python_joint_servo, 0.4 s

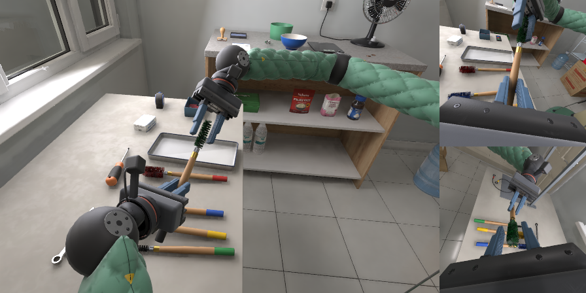R joints 87 55 -77 105 -58 52 99, 799 -147 266, 16 82 -56, 79 23 57, 36. L joints 72 34 -66 91 -51 59 -58, 821 -36 200, -17 -91 -38, -98 18 0, 17. Torso joints 501. Camera 680 308 577, 14 -79 -59, -98 -20 4
right.servo_j([1.512, 0.963, -1.344, 1.832, -1.021, 0.907, 1.726])
right.gripper.move(0.036)
left.servo_j([1.256, 0.597, -1.154, 1.593, -0.897, 1.030, -1.015])
left.gripper.move(0.017)
torso.move(0.501)

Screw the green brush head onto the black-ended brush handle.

right.servo_j([1.520, 0.999, -1.321, 1.834, -0.990, 0.945, 1.708])
left.gripper.move(0.000)
